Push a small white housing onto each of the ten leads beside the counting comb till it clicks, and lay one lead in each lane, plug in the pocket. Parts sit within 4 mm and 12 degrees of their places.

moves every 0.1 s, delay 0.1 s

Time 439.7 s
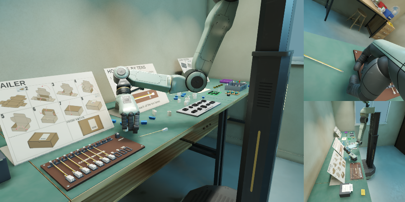C515 R478585447500600498530498405005t522539629i524574630m508553589r487549579e550536481

hold
Rt500502500i500498500
Rt500501500i500499500
Rt500503499i500497499m500500499r500500499
Rt500501500i500499500m500500501r500500501
Ri500499500r500500501
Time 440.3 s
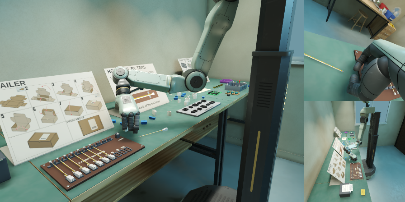C515 R478585447501600498531498405001t522541628i524572630m508553589r487549579e549535481

Rt501504498i501496498m500500499r500500498
Rt500500501i500499500m499500500r500500499
Rt500501500i500499500
Rt500504499i500496499m500500498r500500499
Rt500501500i500499500m500500501r500500501
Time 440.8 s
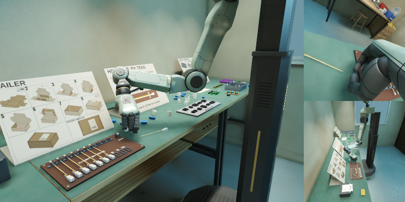C515 R478585447501600498530498405000t523543628i524570630m508553589r487549579e549535481

R501500500t500504499i500496499m500500498r500500499
R506503501500499500500t500498501i500502501m500500502r500500502
R511506502500498500500r500500501
R513506503500498500500
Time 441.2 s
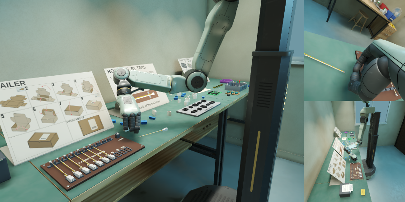C515 R480586448501600498531498405000t523545628i525568630m508552589r487548579e550536481

R513506503501498500500
R512508503
R510510503500499500500
R506511502
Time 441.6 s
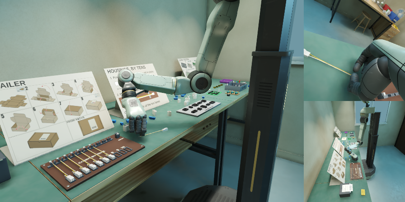C515 R486589449501600499534499406000t523544628i525569630m508553590r487548580e555537481

R503511500
R501507500
hold
Ri499501501
Rt499499501i499501502
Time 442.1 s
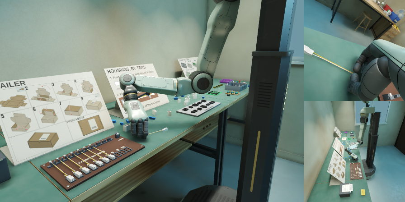C515 R487592449501600498534498406000t522544628i525569630m508553590r487548580e557537481

Rt500501501i500500502
Rt500504501i500497501
Ri500496501
Rt500504500i500496501
Rt500503500i500496501
Rt500501499i500499500m500500499
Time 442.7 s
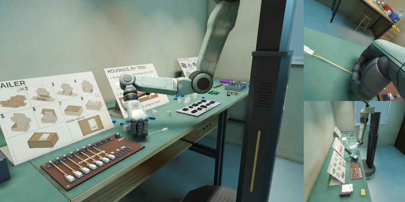C515 R487592449501600498534498406000t522548628i525565630m508553590r487548580e557538481

Rt501506497i501494497m500500496r500500497
Rt502510494i502490495r500500496
Rt502511494i502490495m500500496
Rt501510495i502491496m500500496r500500497
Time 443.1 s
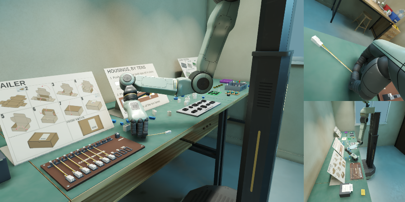C515 R487592449501600498534498406000t523549628i525564629m508553586r487549576e557538481

Ri502491495m500500496r500500497
Rm500500496r500500497
Ri501490495m500500496r500501497
Rm500500496r500501497
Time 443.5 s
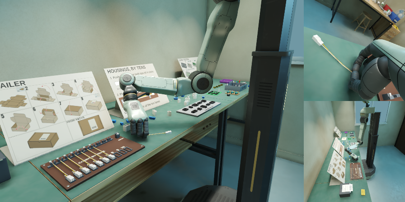C515 R486592449501600498534498406000t524550628i527564630m508553581r487549573e557537481

hold
Rm500501497r500501497
hold
R501500501
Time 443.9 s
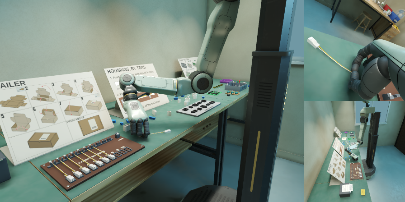C515 R487592449501600498534498406000t524550628i528563630m508553577r487550569e557537481

R501487500r500501499
R498475499500502500500
R489473498499513500500
R480479496498523499500
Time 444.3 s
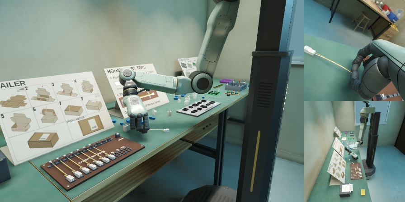C515 R486585449500600498530498405000t524550628i528563630m508554576r487551568e557538481

R477487495497527499500
R475494495497529500500t501510494
R475497495497530501500
R476497494498530502500
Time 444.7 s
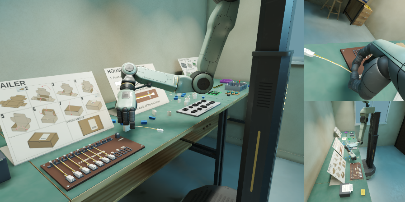C515 R475580447500600494488494401000t524550628i528563630m508554576r487551568e558538482

R476496494498529502500
R477497495498528502500
R480498496498524503500
R486498496498518503500
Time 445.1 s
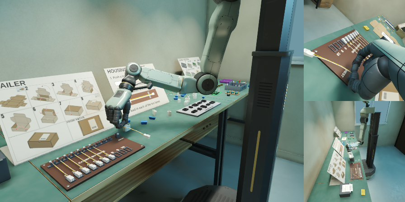C515 R464578445496600492448491415000t524550628i528563630m508554576r487551568e562539482

R493499498499509502500
hold
hold
R500500500
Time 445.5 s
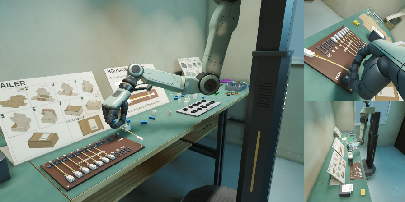C515 R462578444493599492438489422000t524550628i528563630m508554576r487551568e565539481

R501502498500501501500
R508509493499505501500
R513515490498508501500
R512517492498507502500
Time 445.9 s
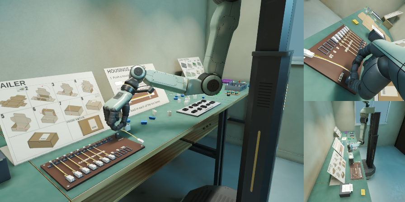C515 R464581442492599491435488425000t524550628i528563630m508554576r487551568e568540481

R508514495499504502500t502510494i499491494
R502508498
R498503501
hold
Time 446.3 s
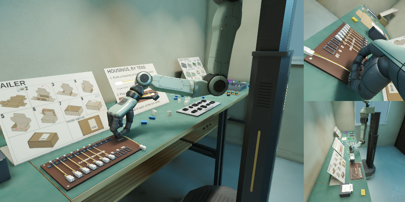C515 R466586440489599491431486429000t524550628i528563630m508554576r487551568e574540482

R499500501
hold
hold
R500500500500501500500
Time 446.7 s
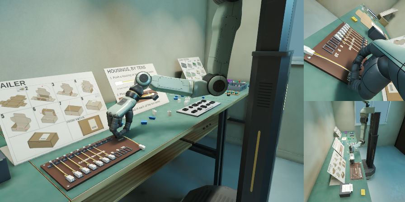C515 R465586440489599491431486429000t524550628i528563630m508554576r487551568e574540482

R499500501
hold
R499500502
R498500502
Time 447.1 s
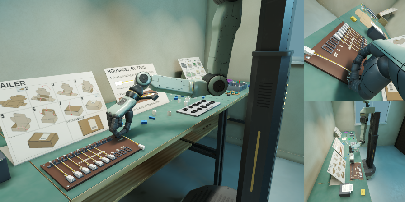C515 R465586441489599491430486430000t524550628i528563630m508554576r487551568e574540482

hold
Rt503511494
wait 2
R500500500
R501500499
hold
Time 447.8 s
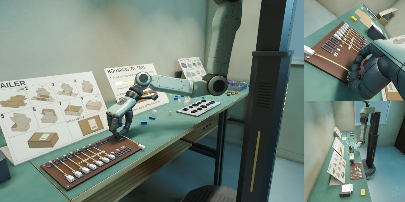C515 R465586441489599491430486430000t524550628i528563630m508554576r487551568e574540482

hold
R499500500
hold
R499500501
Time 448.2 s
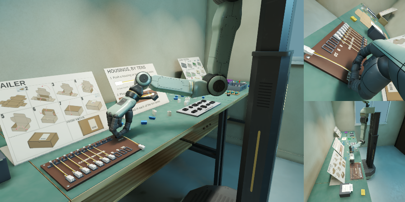C515 R465586441489599491430486430000t524550628i528563630m508554576r487551568e574540482

R499499502
hold
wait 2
R500500500
R501500499
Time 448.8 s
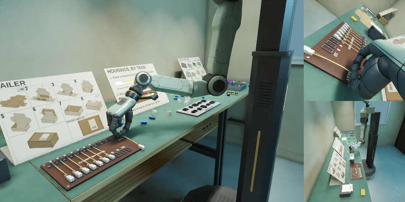C515 R465586441489599491430486430000t524550628i528563630m508554576r487551568e574540482

R500500499
hold
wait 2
Rt504511493
hold
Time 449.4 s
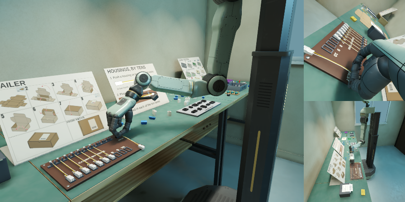C515 R465586440489599491430486430000t524550628i528563630m508554576r487551568e574540482

R500501501
hold
R499500501
hold
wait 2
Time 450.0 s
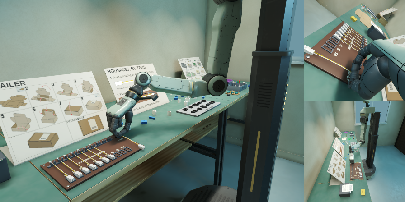C515 R465586441489599491430486430000t524550628i528563630m508554576r487551568e574540482

R500499500
R501499499
R502500498
R502500499
hold
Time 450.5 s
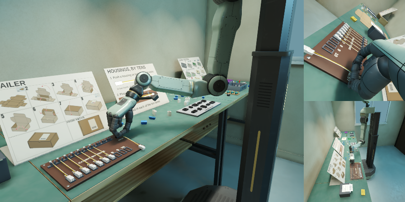C515 R465586440489599491430486430000t524550628i528563630m508554576r487551568e574540482

hold
R499500501
R498500501
R498500501
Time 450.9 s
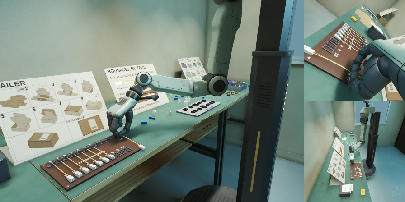C515 R465586440489599491430486430000t524550628i528563630m508554576r487551568e574540482

R499500501
hold
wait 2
R499501501
R499500501
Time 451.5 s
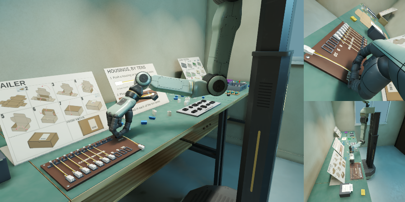C515 R465586441489599491430486430000t524550628i528563630m508554576r487551568e574540482

hold
Rt504510494
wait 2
R501500500
R502500499
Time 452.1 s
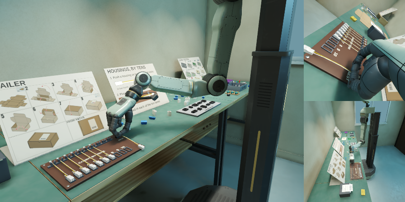C515 R465586441489599491430486430000t525550628i528563630m508554576r487551568e574540482

R502500499
R502500499
R501500499
R499500500
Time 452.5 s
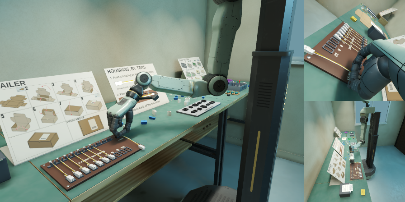C515 R466586440489599491430486430000t525550628i528563630m508554576r487551568e574540482

hold
R499500501
R499499501
R499499501
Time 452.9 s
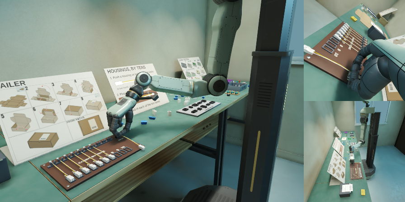C515 R465586441489599491430486430000t525550628i528563630m508554576r487551568e574540482

R499500501
R499500501
R499500501
hold
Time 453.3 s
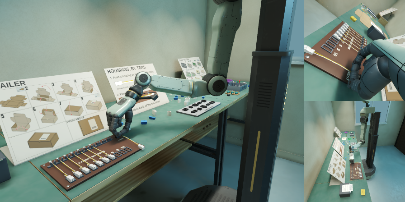C515 R465586441489599491430486430000t525550628i528563630m508554576r487551568e574540482

hold
hold
R498500501499498500500
R497500503499497501500
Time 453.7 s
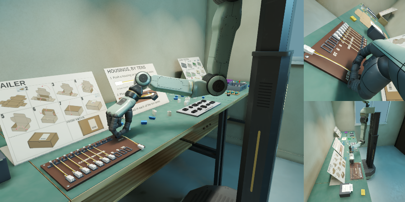C515 R464586441489599490431485429000t525550628i528563630m508554576r487551568e574540482

R496500504
R496500504
R496499504
hold
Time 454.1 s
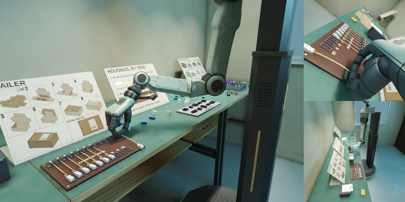C515 R463586442488599489433484428000t527550628i528563630m508554576r487551568e572540482

hold
R500500499
R502500498
R503499497
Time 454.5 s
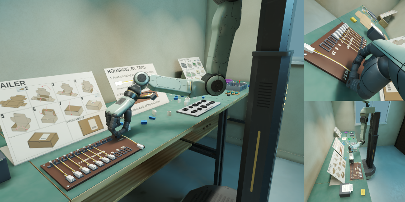C515 R463586442488599490432484428000t527550628i528563630m508554576r487551568e572540482

R503497498
R502491499
R500484499
R493478496
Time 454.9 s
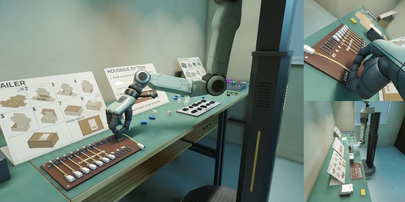C515 R464583441488599490432484428000t527550628i528563630m508554576r487551568e573540482

R485477491
R474486484
R466498479
R465503479
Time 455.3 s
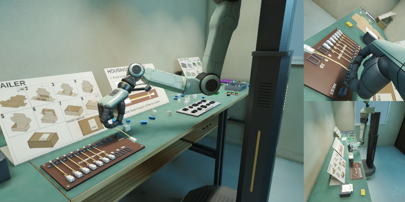C515 R456575436488599490432484428000t527550628i528563630m508554576r487551568e565539480

R470504482
R481506489
R491509494t500511494
R496506498
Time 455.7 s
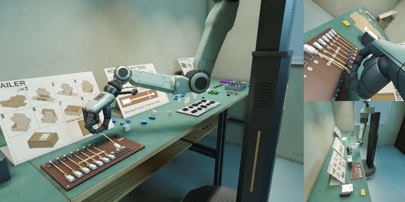C515 R444578430489599490432485428000t527550628i528563630m508554576r487551568e552536477

hold
hold
hold
R499504499502497503500
R498507499503495505500
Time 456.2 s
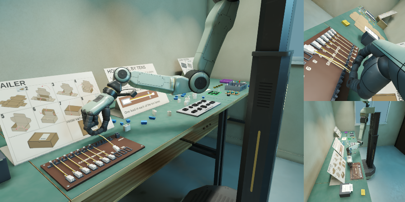C515 R444579430488599490432484428000t527550628i528563630m508554576r487551568e551536477

R499509499503496503500
R500509499502499502500
R501508499501502501500
R501507499500502501500
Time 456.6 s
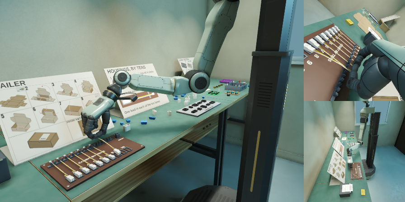C515 R443583429484598493437484424000t527550628i528563630m508554576r487551568e551536476

R500504500500502501500
R499501500500502500500
R500500500
R501501499500499500500
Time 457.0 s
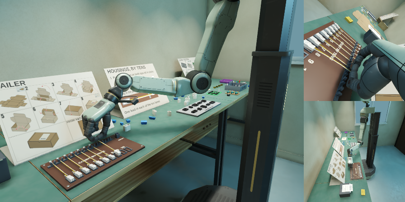C515 R443585429483598494434484426000t527550628i528563630m508554576r487551568e553536476

R502502498500498500500
R502501498
R502501499500499500500
R501500500
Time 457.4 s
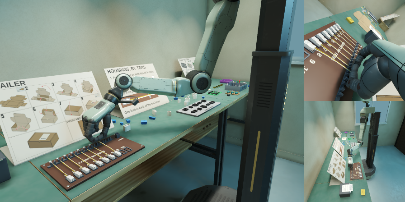C515 R443585429483598494436484425000t527550628i528563630m508554576r487551568e553536476

hold
hold
hold
hold
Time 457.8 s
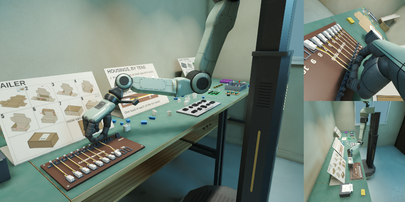C515 R444585429483598494436484425000t527550628i528563630m508554576r487551568e553536476

Rt499510494
Rt499508495i499492495
Rt500503499i500497499
Rt501500500i501500500
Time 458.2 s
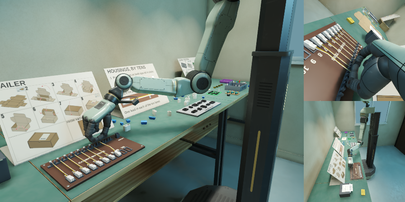C515 R444585429483598494436484425000t527550628i528563630m508554576r487551568e553536476

Rt501499500i501501500
Rt500499500i500502500
Rt500498500
Rt498496500i499504500m500499504r500499503
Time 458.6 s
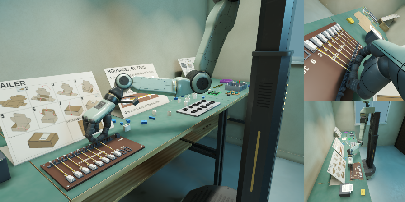C515 R444585429483598494436484425000t527549629i528564631m508554576r487551568e553536476

Rt497494500i498506500m500498508r500498507
Rt496495500i497505500m500498509r500497508
Rm500500508r500499507
Rt498498500i498501500m500501505r500500505
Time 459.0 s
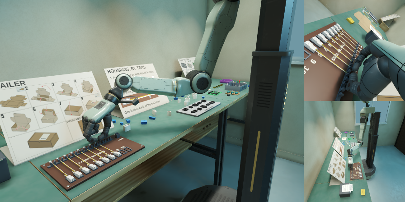C515 R444585429483598494436484425000t524543629i526570631m508552584r487549574e553536476

Rm500501503r500500503
hold
Rm500500501
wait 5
R500497500
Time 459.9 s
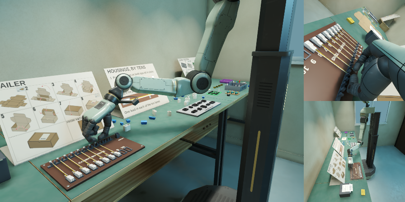C515 R444585429483598494436484425001t522541629i524571631m508552589r487548579e553536476

R500493500
R500483500
R500473500
R500459500
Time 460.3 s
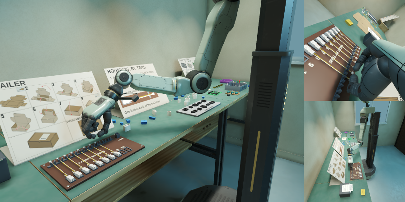C515 R444580428483598493436484425001t522541629i524571631m508552589r487548579e553536476

R500449500
R500443500
R501442503500501499500
R508448514501506499500
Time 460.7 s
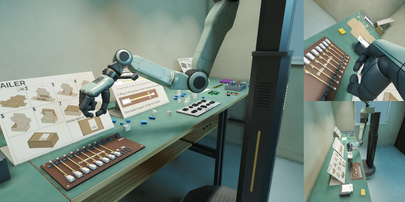C515 R444557429483598493436484425001t522541629i524571631m508552589r487548579e549535476

R516457528501511499500
R523475541501517499500
R527492550502521498500
R529500553502522498500
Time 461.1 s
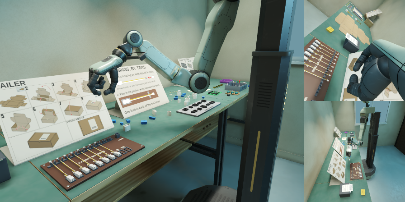C515 R452542443482598498422485439001t522541629i524571631m508552589r487548579e552536477

R529501554502522499500
R529501554502522498500
R529501554503522498500
R529501554503522498500
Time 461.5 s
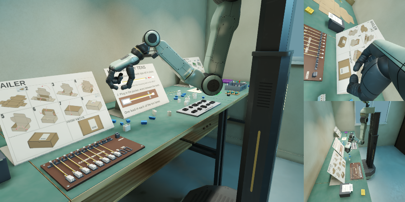C515 R466541466485599505406487468001t522541629i524571631m508552589r487548579e568540482

R529501553502522498500
R529501554502523498500
R528501554502523497500
R528501554502522497500
